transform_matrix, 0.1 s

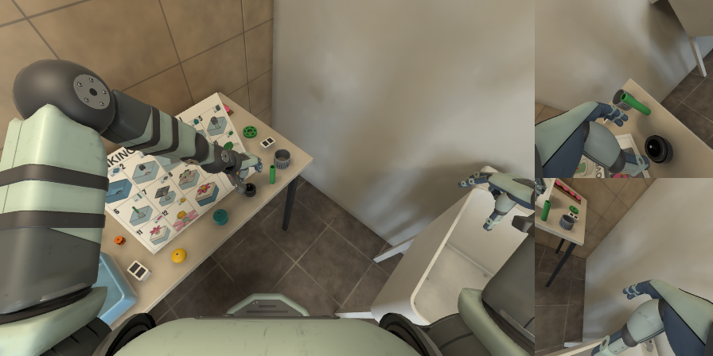R 341 -446 260, 0 0 -100, 100 0 0, 81, tips 13 -11 103, 20 89 104, 5 90 105, -8 34 56. L 523 53 91, 1 0 -100, -75 66 -1, 59, tips 13 -3 104, 20 -75 106, 5 -76 105, -9 -34 55. Base. Head 0 57. Camera 124 -1 701, 54 0 -84, 0 -100 0
right matrix: 0.001 1.000 -0.002 0.341 1.000 -0.001 0.002 -0.446 0.002 -0.002 -1.000 0.260; gripper: 0.081; thumb: 0.013 -0.011 0.103; index: 0.020 0.089 0.104; middle: 0.005 0.090 0.105; ring: -0.008 0.034 0.056
left matrix: -0.656 -0.755 0.008 0.523 -0.755 0.656 0.000 0.053 -0.005 -0.006 -1.000 0.091; gripper: 0.059; thumb: 0.013 -0.003 0.104; index: 0.020 -0.075 0.106; middle: 0.005 -0.076 0.105; ring: -0.009 -0.034 0.055
base: 0.000 0.000 0.000
head: -0.001 0.998

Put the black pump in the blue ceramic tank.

right matrix: 0.001 1.000 -0.001 0.341 1.000 -0.001 0.002 -0.446 0.002 -0.001 -1.000 0.259; thumb: 0.013 -0.010 0.103; index: 0.019 0.089 0.104; ring: -0.009 0.034 0.056
left matrix: -0.698 -0.716 0.007 0.520 -0.716 0.698 0.000 0.058 -0.005 -0.005 -1.000 0.079; gripper: 0.060; index: 0.020 -0.075 0.105; ring: -0.009 -0.034 0.056
head: -0.003 0.997
